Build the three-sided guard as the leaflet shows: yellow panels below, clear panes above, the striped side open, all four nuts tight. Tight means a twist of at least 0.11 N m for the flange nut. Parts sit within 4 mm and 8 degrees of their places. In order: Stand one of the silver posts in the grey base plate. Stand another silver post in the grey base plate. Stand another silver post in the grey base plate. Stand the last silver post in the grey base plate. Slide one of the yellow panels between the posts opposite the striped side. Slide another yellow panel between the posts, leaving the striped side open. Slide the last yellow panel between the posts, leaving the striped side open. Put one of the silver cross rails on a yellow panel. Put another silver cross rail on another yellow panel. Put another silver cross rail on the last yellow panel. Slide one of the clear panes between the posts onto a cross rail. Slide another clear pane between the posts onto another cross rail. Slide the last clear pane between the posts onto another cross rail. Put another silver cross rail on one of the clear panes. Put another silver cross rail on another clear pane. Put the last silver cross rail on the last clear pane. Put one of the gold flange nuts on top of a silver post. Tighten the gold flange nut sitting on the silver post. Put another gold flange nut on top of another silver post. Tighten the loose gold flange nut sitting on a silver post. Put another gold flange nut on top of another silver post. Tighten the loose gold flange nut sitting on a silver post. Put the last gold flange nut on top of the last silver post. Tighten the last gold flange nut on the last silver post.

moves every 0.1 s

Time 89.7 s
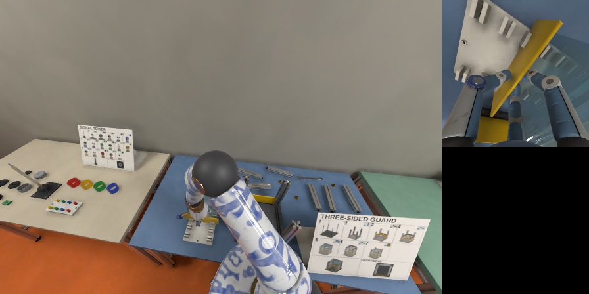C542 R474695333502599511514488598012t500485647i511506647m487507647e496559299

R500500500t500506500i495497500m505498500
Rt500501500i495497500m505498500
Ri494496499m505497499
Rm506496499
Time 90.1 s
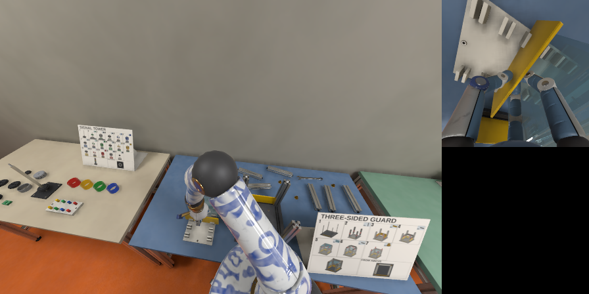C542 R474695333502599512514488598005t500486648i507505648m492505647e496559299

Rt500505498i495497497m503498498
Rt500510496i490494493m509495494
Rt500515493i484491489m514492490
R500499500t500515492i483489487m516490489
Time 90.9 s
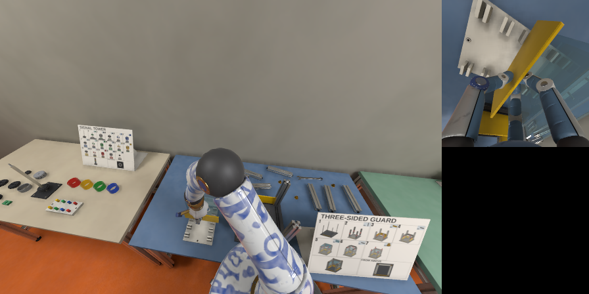C542 R474689333502599512514488598001t500488647i505504647m494504646e499555297

R500489500
hold
R500499500
hold
R500497500
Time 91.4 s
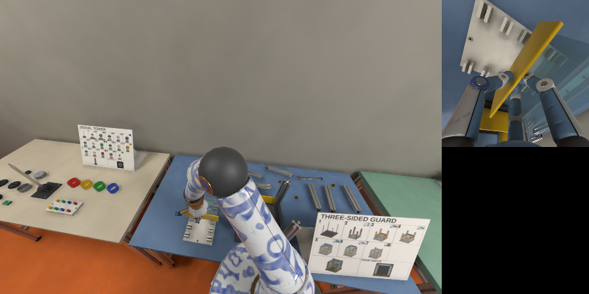C542 R474687333502599512514488598001t500488647i505504647m494504646e500554296

R500486500
R501473500500499500500
R501459500500498500500
R502449500500497500500
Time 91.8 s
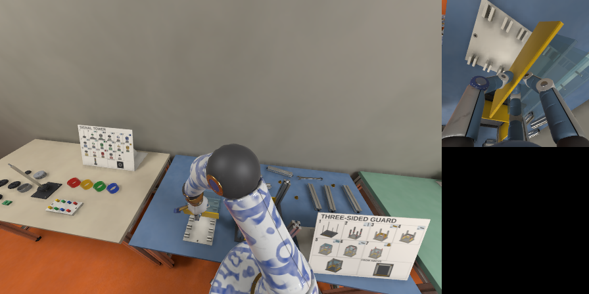C542 R474676333501599512513488598001t500488647i505504647m494504646e506547292

R506445500500496500500
R511446500499495500500
R519448500499492500500
R526451500499489500500
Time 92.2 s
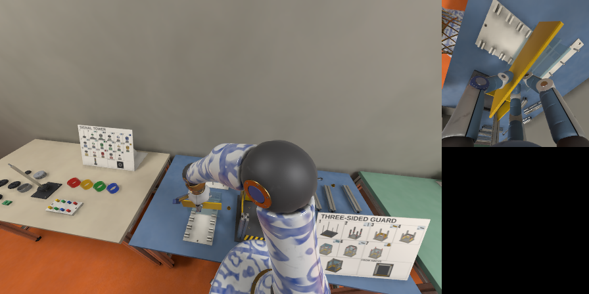C542 R479654333500599512505488599001t500488647i505504647m494504646e520537281

R534457500499486500500
R539464500498483500500
R542472500498482500500
R543479500499481500500
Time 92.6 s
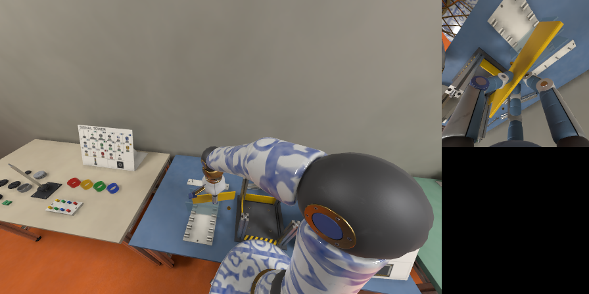C542 R494638333496599510482490598001t500488647i505504647m494504646e533532269

R542485500499480500500
R541489500498480499500
R541491500498481499500
R540493500499481499500
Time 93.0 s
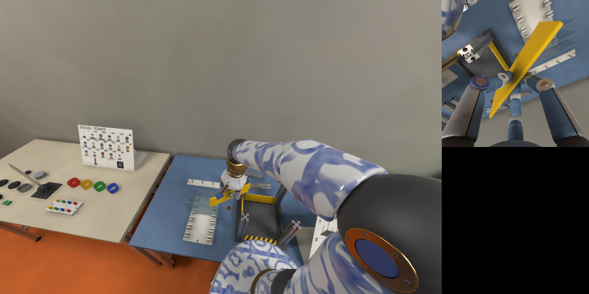C542 R512633333493600507455491589001t500488647i505504647m494504646e539530261

R540493500499481499500
R539493500499481499500
R539493501499481499500
R539493501498481499500
